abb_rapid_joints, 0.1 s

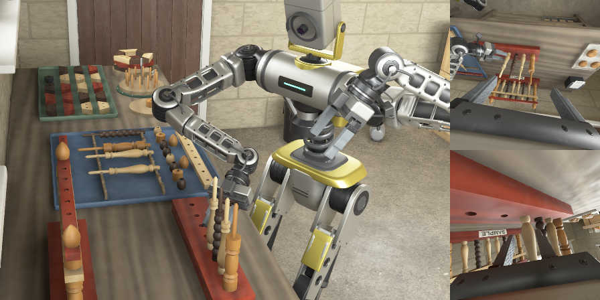R joints 74 16 -115 114 2 -80 106, 437 34 91, 82 26 -52, -30 95 1, 42. L joints -16 100 52 122 117 -81 4, 367 275 395, 41 -34 -85, 64 77 0, 110. Torso joints 395. Base. Camera 1392 913 918, -67 -61 -43, -69 72 6
T_ROB_R: MoveAbsJ [73.7,15.8,-114.6,114.4,1.8,-79.5,105.7], vmax, fine, tool0;
T_ROB_R: g_MoveTo 42.0;
T_ROB_L: MoveAbsJ [-16.4,100.2,51.6,121.7,116.5,-81.1,3.5], vmax, fine, tool0;
T_ROB_L: g_MoveTo 110.0;
Set_torso [394.5];
Set_base [0.0,0.0,0.0];

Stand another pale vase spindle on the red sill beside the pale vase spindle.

T_ROB_R: MoveAbsJ [75.3,24.1,-112.7,124.2,8.8,-80.4,105.9], vmax, fine, tool0;
T_ROB_L: MoveAbsJ [-16.4,100.1,51.5,121.9,116.4,-81.0,3.6], vmax, fine, tool0;
Set_torso [395.9];
Set_base [-0.2,0.0,0.0];
